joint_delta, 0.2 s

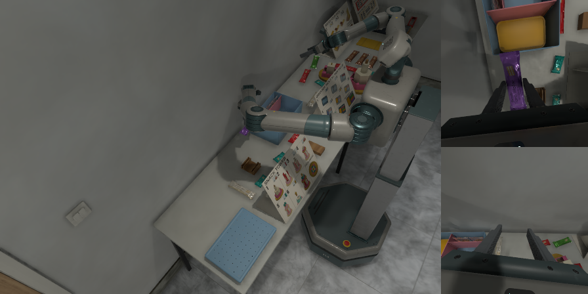R joints 106 73 -111 134 -140 68 81, 616 -398 385, 76 -11 -64, -14 -99 -1, 70. L joints 91 27 -109 83 -87 72 -33, 681 163 193, 0 1 -100, -100 -3 0, 47. Torso joints 807. Base. Camera -77 1241 1560, 45 -47 -76, -80 -60 -10

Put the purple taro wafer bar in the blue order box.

R499500500500499499501500 L500426506523493505593490 B500500500
